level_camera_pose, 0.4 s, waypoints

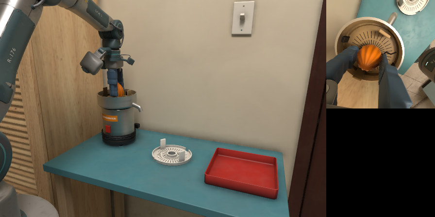R -199 221 972, 0 100 1, -21 1 -98, 55. Camera 439, 0 28 96, 100 0 0
R450555493500600501479501402055

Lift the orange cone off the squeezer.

R456554494500600500563500422045
